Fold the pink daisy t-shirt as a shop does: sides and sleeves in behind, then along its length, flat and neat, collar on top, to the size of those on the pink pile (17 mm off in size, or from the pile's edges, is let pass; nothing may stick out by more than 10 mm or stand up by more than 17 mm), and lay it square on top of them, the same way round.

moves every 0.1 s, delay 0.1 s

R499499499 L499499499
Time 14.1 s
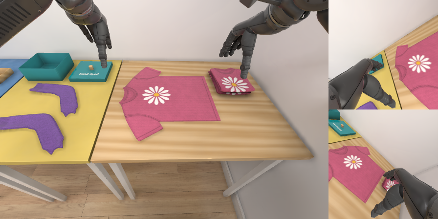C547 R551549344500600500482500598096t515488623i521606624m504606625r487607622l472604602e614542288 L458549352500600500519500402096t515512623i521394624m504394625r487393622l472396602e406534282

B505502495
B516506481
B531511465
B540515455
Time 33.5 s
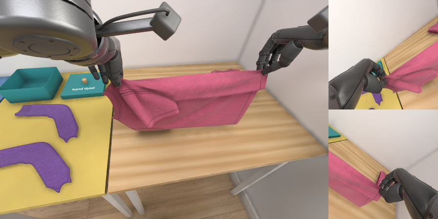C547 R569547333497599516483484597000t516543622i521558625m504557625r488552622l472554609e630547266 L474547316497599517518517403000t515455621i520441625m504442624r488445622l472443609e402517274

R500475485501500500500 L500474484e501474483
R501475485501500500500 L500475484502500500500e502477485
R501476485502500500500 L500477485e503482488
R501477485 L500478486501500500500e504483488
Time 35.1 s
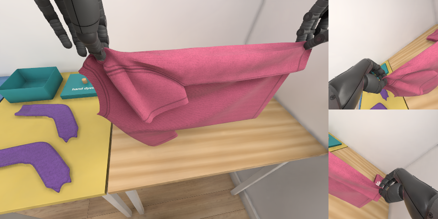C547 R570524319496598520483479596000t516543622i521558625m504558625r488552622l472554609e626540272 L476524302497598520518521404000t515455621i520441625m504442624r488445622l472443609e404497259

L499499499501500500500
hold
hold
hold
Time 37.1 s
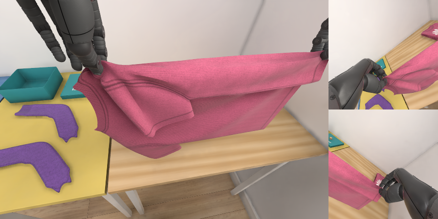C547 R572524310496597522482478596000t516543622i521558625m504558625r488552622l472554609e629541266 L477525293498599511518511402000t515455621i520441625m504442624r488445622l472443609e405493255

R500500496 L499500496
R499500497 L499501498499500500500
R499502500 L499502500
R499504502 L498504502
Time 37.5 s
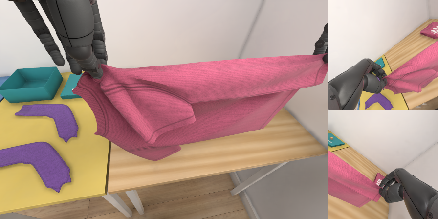C547 R572525308496597522482478596000t516543622i521558625m504558625r488552622l472554609e630541265 L478525291498600509518510402000t515455621i520441625m504442624r488445622l472443609e405493255

R498506505 L498507504
R498508506 L497509506
R497509508 L497509508
R497509509 L497509509
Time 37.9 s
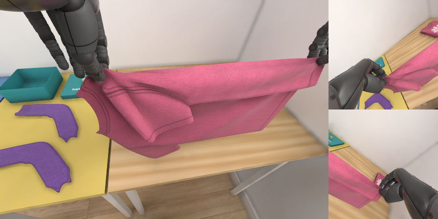C547 R572527310496597522482478596000t516543622i521558625m504558625r488552622l472554609e630542264 L477527292498600509518509402000t515455621i520441625m504442624r488445622l472443609e404495256

R497508509 L498509509
R498508509 L497509510
R497509510 L497508511
R497509511 L497509511
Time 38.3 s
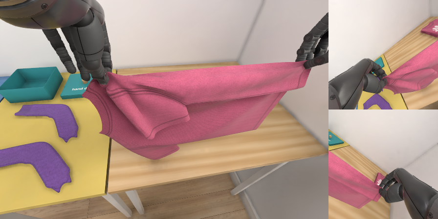C547 R571531314496597522482478596000t516543622i521558625m504558625r488552622l472554609e631544263 L477531297498600509518509402000t515455621i520441625m504442624r488445622l472443609e404497258

R496509512501500500500 L497509512
R497509513 L496510512
R497509513 L496510513
R496510513 L496511513
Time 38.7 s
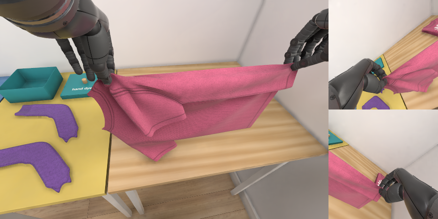C547 R570535319496597522482477596000t516543622i521558625m504558625r488552622l472554609e631545262 L476535302498600509518509402000t515455621i520441625m504442624r488445622l472443609e403500261

R496511514500500500500 L497511514
R496511514499500500500 L497512514
R496512515497500500500 L496513515e497506504
R496513516496500499500 L496513515
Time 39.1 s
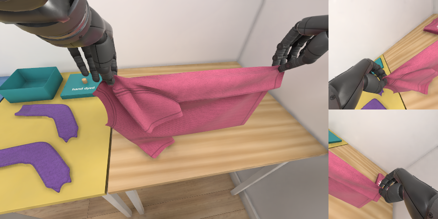C547 R569540324496598522482478596000t516543622i521558625m504558625r488552622l472554609e631546263 L475540307498600509518509402000t515455621i520441625m504442624r488445622l472443609e402503263

R496514517496500499500 L496514515
R496514517496500499500e496500509 L496514516
R496514517495500499500 L496515516
R496514517495500499500 L496514516
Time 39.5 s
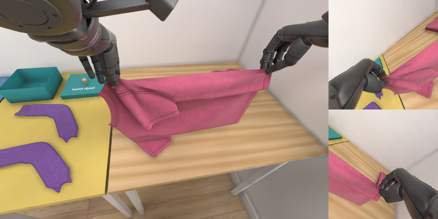C547 R568546331497599516482484597000t516543622i521558625m504558625r488552622l472554609e630547267 L474546314498600508518509402000t515455621i520441625m504442624r488445622l472443609e402506266

R496515516495500499500 L496516516
R496514516496501499500 L496515516e498516510
R496514516 L496515516
R496514516498500500500 L496514515
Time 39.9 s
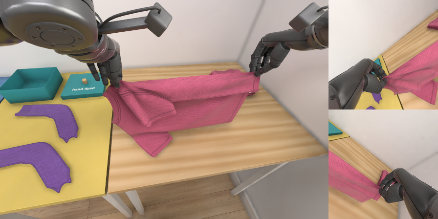C547 R567552338498600509482491598000t516543622i521558625m504557625r488552622l472554609e627548272 L472552321498600509518509402000t515455621i520441625m504442624r488445622l472443609e401511269

R496514516 L496514515
R496513516499500500500 L496514515500500499500
R496514516499500499500 L496514516
R496514516499500499500 L496514516499500499500
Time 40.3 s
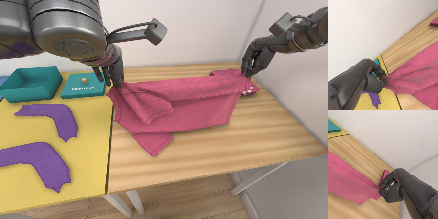C547 R565558344498600507482493598000t516543622i521558625m504557625r488552622l472554609e625549275 L471558327498600509518509402000t515455621i520441625m504442624r488445622l472443609e401515271

R496514516 L496514516499500500500
R497513515499500500500 L497514515499500500500
R498508509 L497508509
L498503503
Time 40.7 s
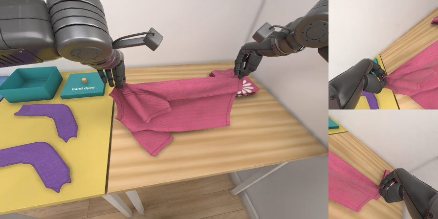C547 R564564350499600505482495598000t516543622i521558625m504557625r488552622l472554609e623551278 L470564333498600507518507402000t515455621i520441625m504442624r488445622l472443609e402519274

hold
hold
hold
hold
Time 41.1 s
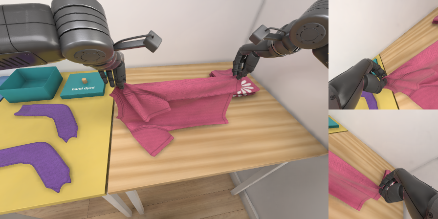C547 R564565351499600505482495598000t516543622i521558625m504557625r488552622l472554609e623551278 L470565334499600507518507402000t515455621i520441625m504442624r488445622l472443609e401520274

hold
hold
hold
hold
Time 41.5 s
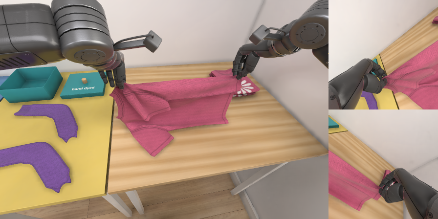C547 R564565351499600505482495598000t516543622i521558625m504557625r488552622l472554609e623551278 L470565334499600507518507402000t515455621i520441625m504442624r488445622l472443609e401520274

hold
hold
hold
hold
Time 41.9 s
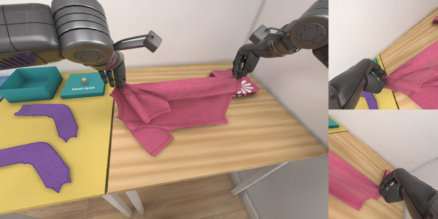C547 R564565351499600505482495598000t516543622i521558625m504557625r488552622l472554609e623551278 L470565334499600507518507402000t515455621i520441625m504442624r488445622l472443609e401520274

hold
hold
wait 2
R498501502 L499502502499500500500
R498504506 L498505506
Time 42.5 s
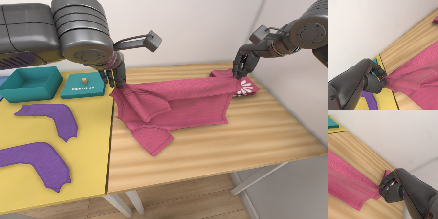C547 R564565352499600505482495598000t516543622i521558625m504557625r488552622l472554609e623551278 L470565334498600507518507402000t515455621i520441625m504442624r488445622l472443609e401520274

R497507509 L498507509
R497508510499501500500e496501506 L497508510
R497508511e495500507 L497509511499500499500
R497508512e495501507 L497510512
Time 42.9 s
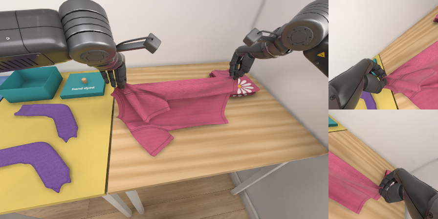C547 R563568355499600504482496598000t516543622i521558625m504557625r488552622l472554609e622552280 L469567337498600506518506402000t515455621i520441625m504442624r488445622l472443609e402522275

R497510513500500499500 L497510513499500499500
R497512513 L497511513499500500500e505505505
R496512514 L497512514499500500500
R497511515499500500500 L496512515499500500500
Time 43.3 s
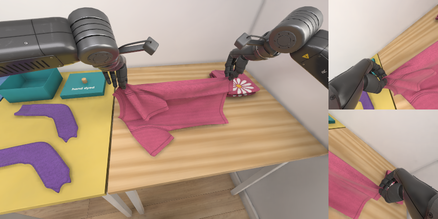C547 R562573361500600503482497598000t516543622i521558625m504557625r488552622l472554609e620553283 L468573344499600504518504402000t515455621i520441625m504442624r488445622l472443609e403525277

R496514516 L496515516499500499500
R496514517 L496514517499500499500
R496514517499501500500 L496515517499500499500
R496514517 L496514517499500500500
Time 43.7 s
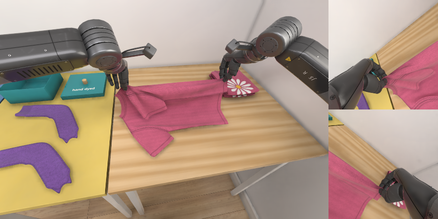C547 R561579368500600502482498598000t516543622i521558625m504557625r488552622l472554609e617555286 L467579350500600502518502402000t515455621i520441625m504442624r488445622l472443609e405529280

R496515518499500499500 L496515518498500500500
R496516518499500499500 L496516519
R496516519499500499500 L496517519498500499500
R496516518499500500500 L495516518e510509508
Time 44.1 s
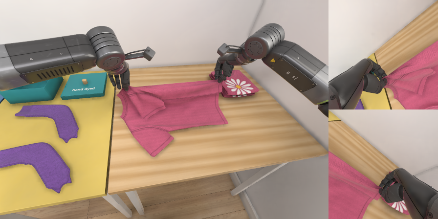C547 R560586375500600500483501598000t516543622i521558625m504557625r488552622l472554609e612557291 L466586358500600499518499402000t515455621i520441625m504442624r488445622l472443609e408533283

R495515518498500500500 L495516518498499499500
R496515517 L496515518
R496515518498500499500 L496515518498500500500
R496516517 L496516517
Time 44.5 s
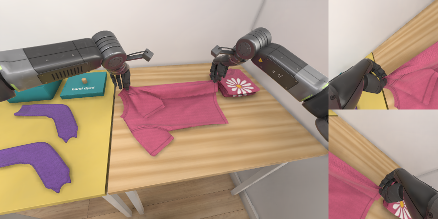C547 R559592382500600497483503598000t516543622i521558625m504557625r488552622l472554609e607559295 L465592365501600496518496402000t515455621i520441625m504442624r488445622l472443609e411537285

R495515517499500499500 L496516516499500500500
R496514516499500500500 L496515516499500499500
R497514515499500500500 L496514515
R497514514499500500500 L497514515499500500500
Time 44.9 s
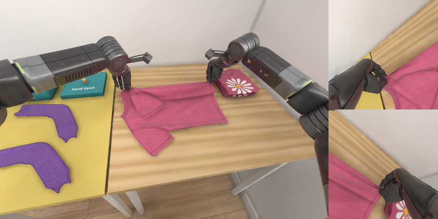C547 R557598389501600495482505598000t516543622i521558625m504557625r488552622l472554609e601561299 L463598372501600494518494402000t515455621i520441625m504442624r488445622l472443609e416542288

R496514514499500499500 L497514514499500500500
R497513513 L497513513
R497512512 L496513511
R497511511500500500500 L497512510500500500500
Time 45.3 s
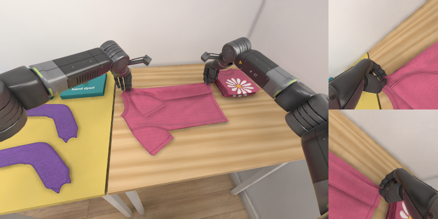C547 R556604394502600493482507598000t516543622i521558625m504557625r488552622l472554609e595562303 L462604377501600492518492402000t515455621i520441625m504442624r488445622l472443609e421546290

R497510509499500500500 L497511509
R498510508 L498510509499500500500
R498509507 L497509508
R498507506 L499508506
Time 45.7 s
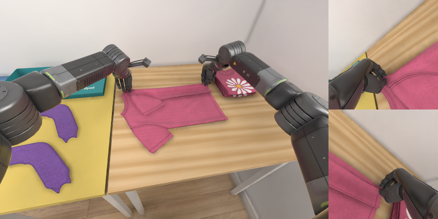C547 R556609398501600492482508598000t516543622i521558625m504557625r488552622l472554609e589563305 L461609381501600491518491402000t515455621i520441625m504442624r488445622l472443609e426550291

R498504503 L498504503
R499500501
hold
hold
hold
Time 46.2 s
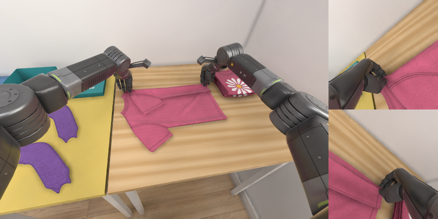C547 R555611400502600492482508598000t516543622i521558625m504557625r488552622l472554609e587564306 L461611383501600491518491402000t515455621i520441625m504442624r488445622l472443609e429552292

hold
R499499499 L499500500501500500500
R499500500501500500500 L499501501502500500500
R499501501502500500500 L499502501503500500500
R499502501502500500500i499481492 L499501501t504475487m500507497
R499500500502500500500t502519491i500486495m500494498r500502500l500502500 L499500500502500500500t503483492i500513495m500505498r500498500l500499500
